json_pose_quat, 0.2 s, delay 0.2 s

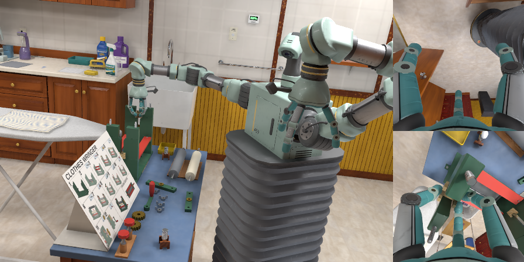R 398 -692 234, -3 -2 -100, 46 89 -3, 31, tips 0 -43 148, 12 6 147, -12 7 146. L 271 407 528, 0 0 -100, 0 -100 0, 142, tips 0 82 147, 71 -41 147, -71 -41 147. Base. Camera 848 1089 840, -38 -86 -35, -93 37 9
{"right": {"position": [0.398, -0.692, 0.234], "rotation": [0.013, -0.239, -0.971, 0.013], "gripper": 0.031, "thumb": [0.000, -0.043, 0.148], "index": [0.012, 0.006, 0.147], "middle": [-0.012, 0.007, 0.146]}, "left": {"position": [0.271, 0.407, 0.528], "rotation": [0.000, 1.000, 0.000, -0.001], "gripper": 0.142, "thumb": [0.000, 0.082, 0.147], "index": [0.071, -0.041, 0.147], "middle": [-0.071, -0.041, 0.147]}, "base": [0.000, 0.000, 0.000]}

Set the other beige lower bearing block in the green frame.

{"right": {"position": [0.397, -0.694, 0.209], "rotation": [0.011, -0.239, -0.971, 0.013], "gripper": 0.016, "thumb": [0.000, -0.036, 0.147], "index": [0.012, 0.002, 0.146], "middle": [-0.012, 0.003, 0.146]}, "left": {"position": [0.270, 0.407, 0.529]}}
